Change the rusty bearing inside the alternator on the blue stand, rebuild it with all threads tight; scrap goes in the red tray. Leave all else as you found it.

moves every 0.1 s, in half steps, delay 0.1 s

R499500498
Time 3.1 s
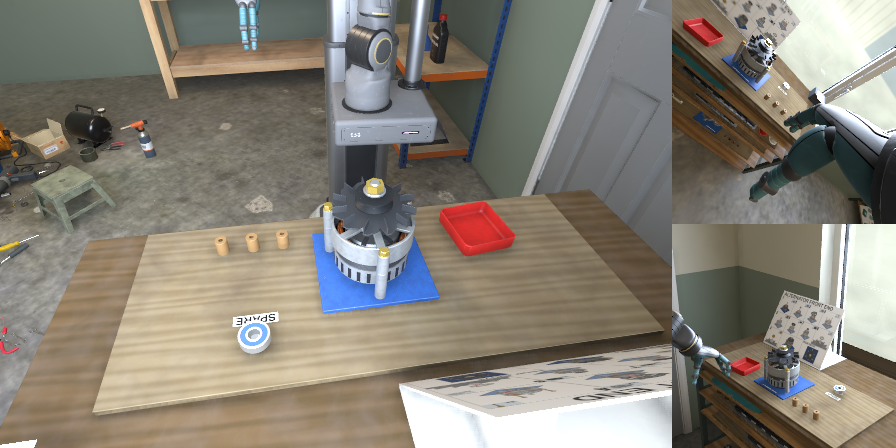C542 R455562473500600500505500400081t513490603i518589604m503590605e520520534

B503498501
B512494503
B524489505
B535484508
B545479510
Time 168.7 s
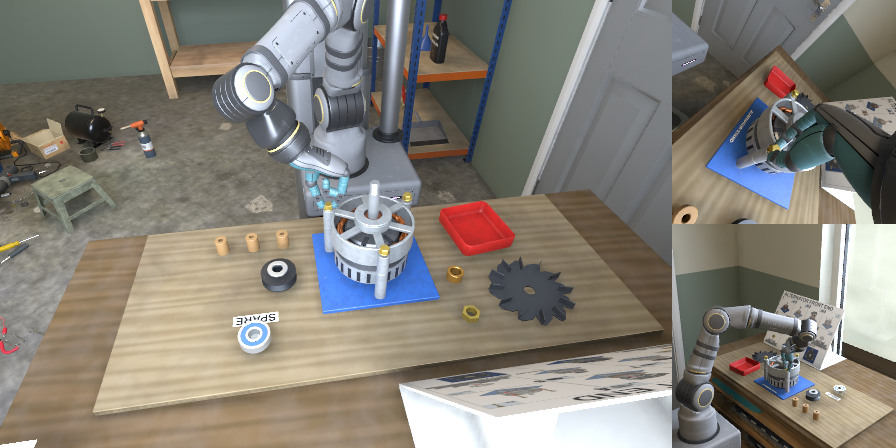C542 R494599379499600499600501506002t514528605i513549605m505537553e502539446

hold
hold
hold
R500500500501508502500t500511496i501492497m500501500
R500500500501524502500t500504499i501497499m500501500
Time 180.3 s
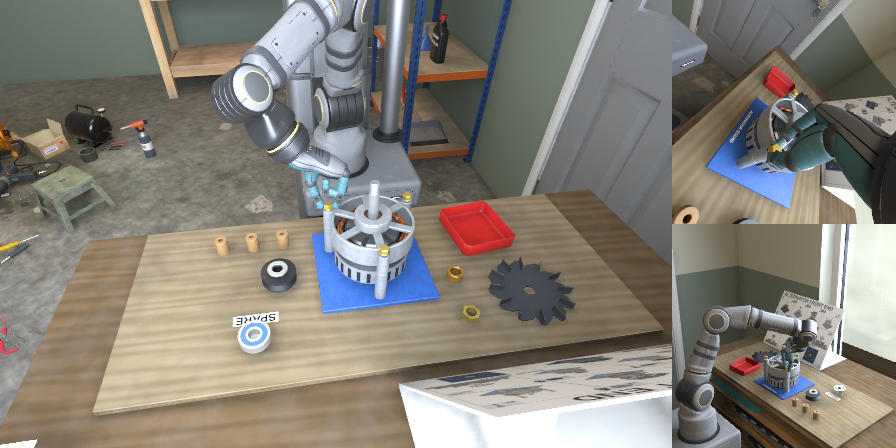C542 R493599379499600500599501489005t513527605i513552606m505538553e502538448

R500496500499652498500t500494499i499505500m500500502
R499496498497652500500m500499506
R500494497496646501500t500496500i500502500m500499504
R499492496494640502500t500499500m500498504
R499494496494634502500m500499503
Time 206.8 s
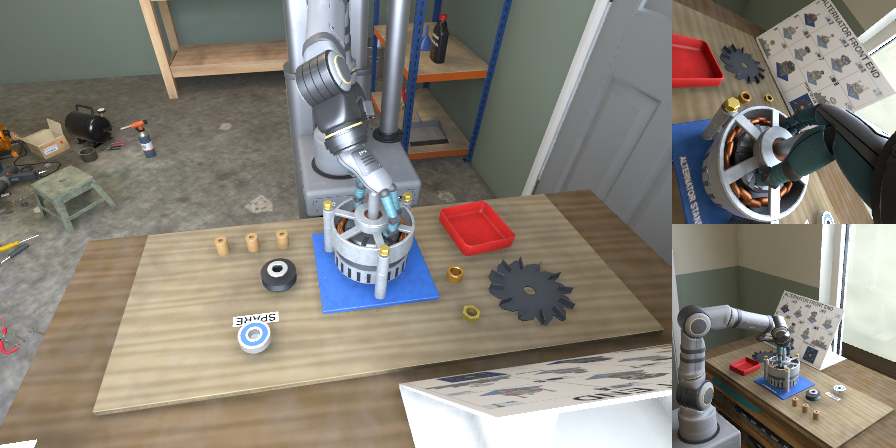C542 R512600372500600500561500421065t513501605i520579606m505578605e495534467

Rt500503500i500497500m500495500
Rt500504500i500496500m500495500
Rt500505500i500495500m500495500
Ri500496500m500501500
R497500500t500499500i500496500m500501500
Ri500495500
hold
Rt500507500i500497500m500497499
Rt501521498i500491499m500490498
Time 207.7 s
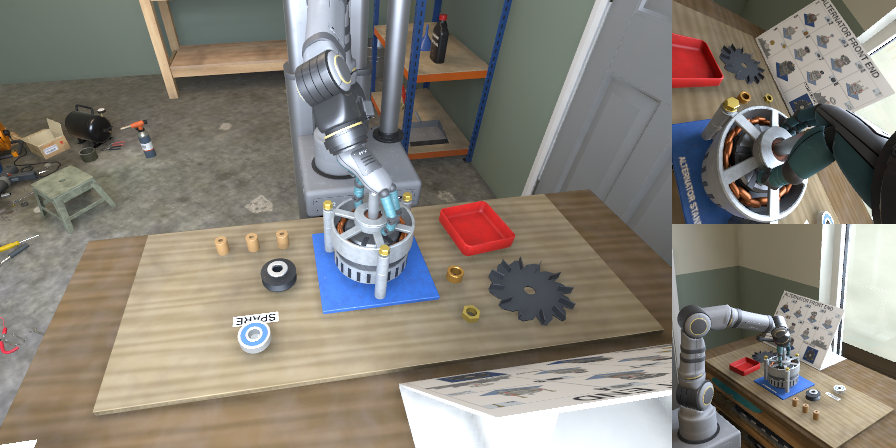C542 R511600372500600500561500421055t513505605i520572605m505572605e495534467

Rt502533495i499485499m500484497
Rt502534493i499483498m499484497
R500494500t502535492i499481497m499482496
R500482500
R499462498
R499442498
R499428498
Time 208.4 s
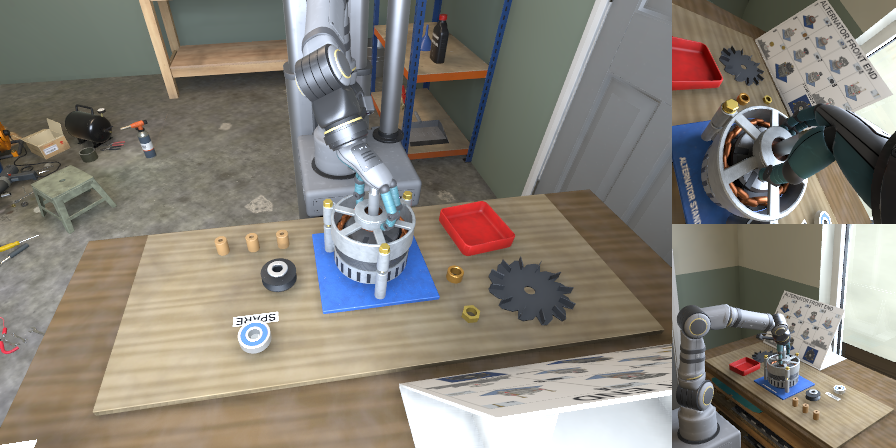C542 R511597372500600500561500421051t513507605i520571605m505571605e495534468

R499422498
R500416500
R500416500
R500416500
R499418498
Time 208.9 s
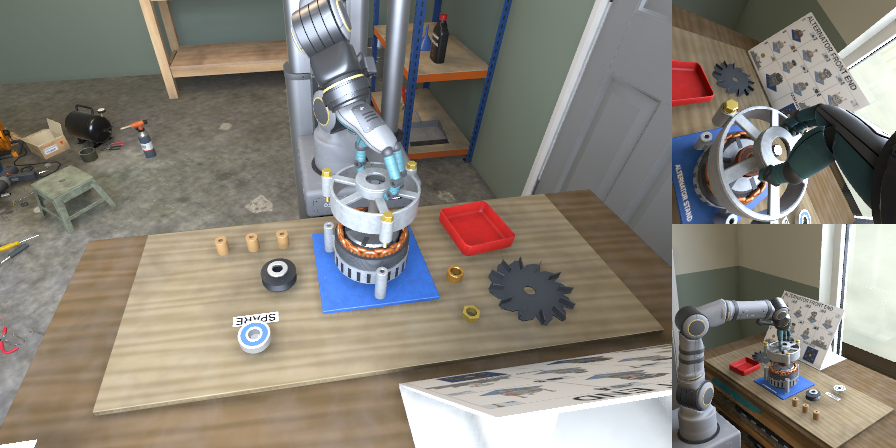C542 R511582372500600500561500421051t513507605i520571605m505571605e494534469

R499418498
R499418498
R485428496
R461444491
R428468483
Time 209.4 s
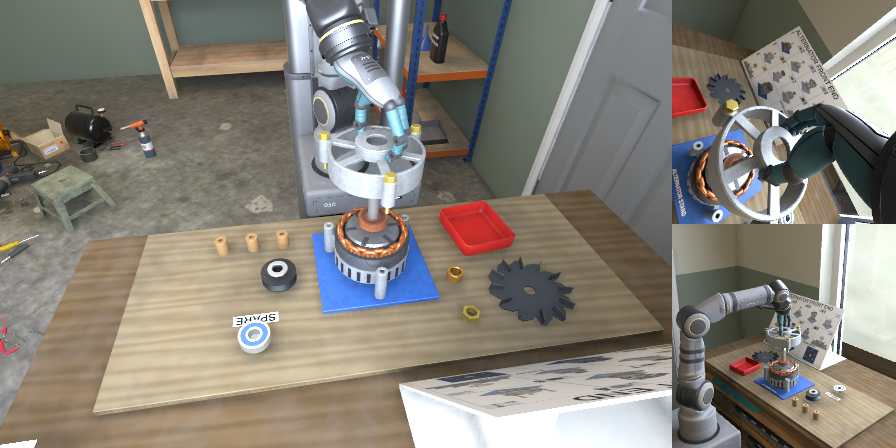C542 R511566372500600500561500421051t513507605i520571605m505571605e495534468

R399492477
R380514471
R372532469
R370548471
R373560471
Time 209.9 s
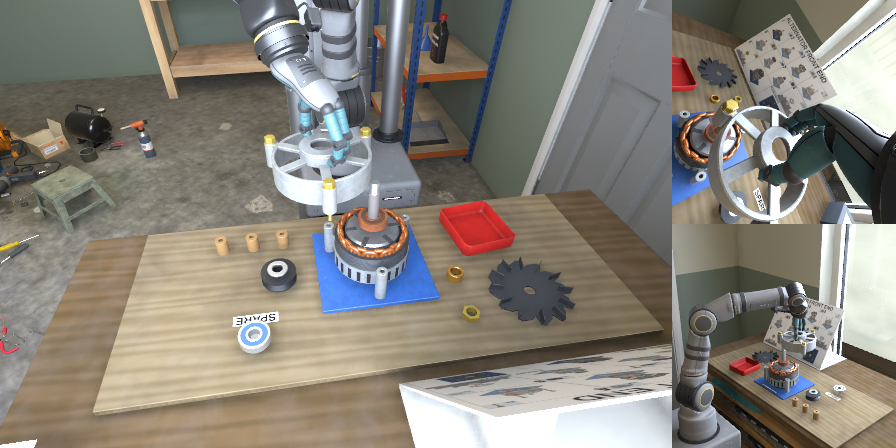C542 R490567367500600500561500421051t513507605i520571605m505571605e498535459

R376570471
R378574472e486534412
R381576472e474542410
R382578474t504535491i498481497
R382578474
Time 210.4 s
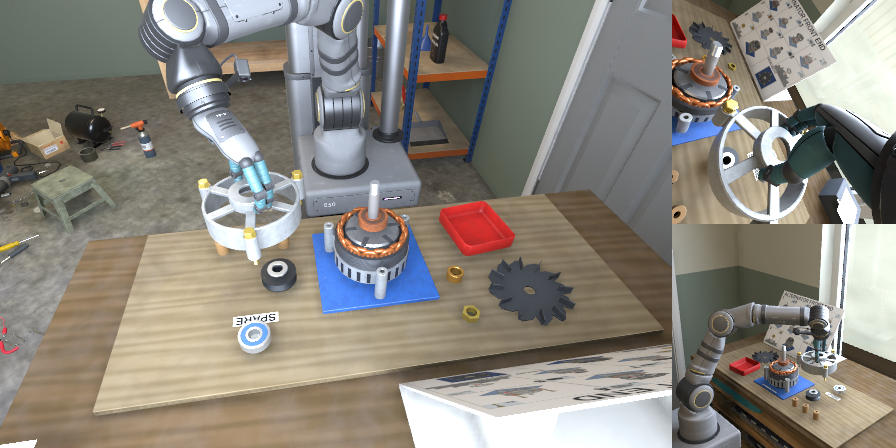C542 R465581361500600500561500421051t513507605i520571605m505571605e497541442

R382578474
R382578474
R385578474
R403584479
R431592486t501535491
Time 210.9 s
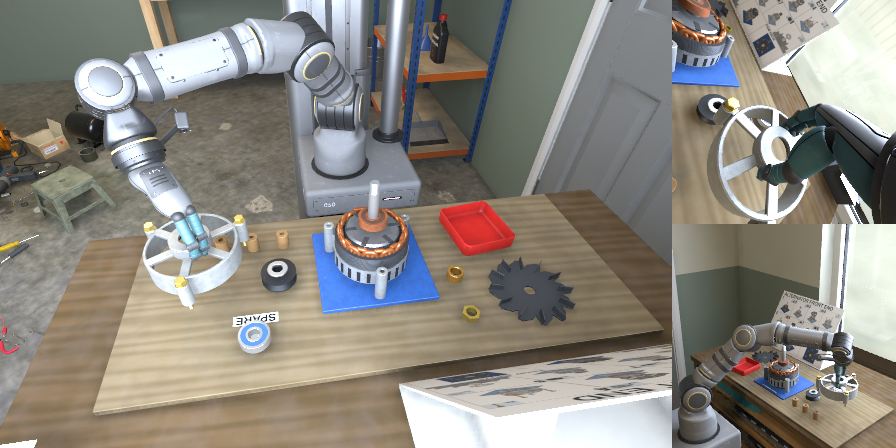C542 R442598356500600500561500421051t514507605i519571605m505571605e483553427

R461590491
R482576496
R494558499
R500542500
R503526500
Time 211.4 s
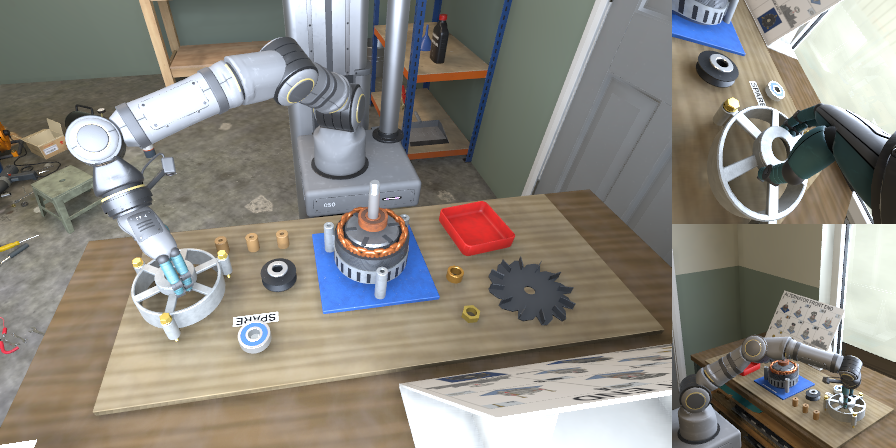C542 R434614354500600500561500421051t514507604i519571605m505571605e476562423

hold
hold
hold
R500500500t500525496i499487499m500488498
Rt500507500i500496500m500496500e503506493
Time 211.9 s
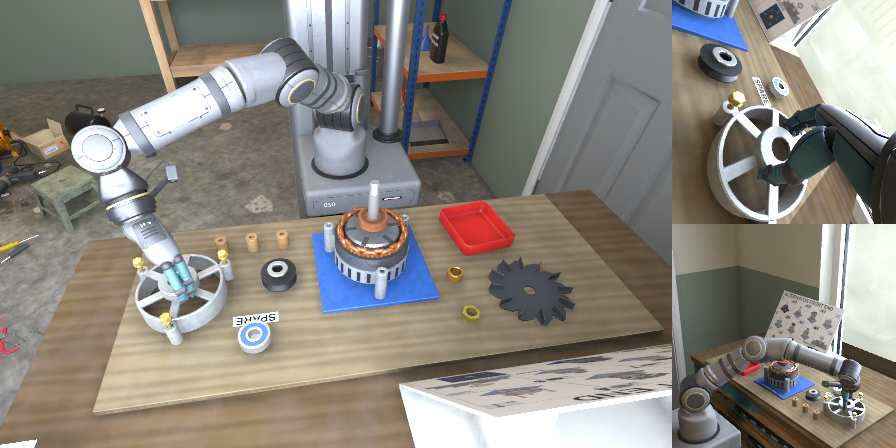C542 R435617354500600500561500421051t514507604i519571605m505571605e477562422

Rt500499500i500501500m500501500
Rt500499500i500501500m500501500
Rt500499500i500502500m500502500
Rt500499500i500502500m500502500
Rt500493499i500506500m500506500
Rt499491500i500512500m500512500
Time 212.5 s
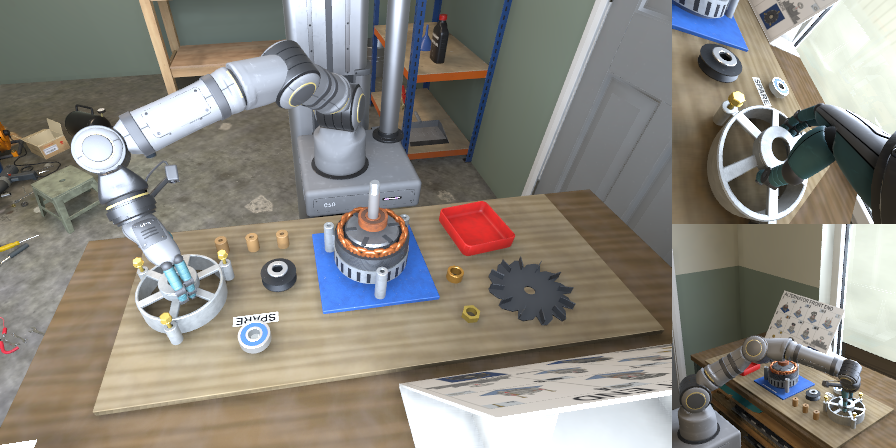C542 R435617354500600500561500421058t514503604i519574605m505574605e477563422

Rt499494500i501510500m500508500
R500500500t499498500i501503500m500503500
Rt500501500i500497500m500498500
Rt500501500
Rt500501500i500498500
R500498500
R500492500
R500472500
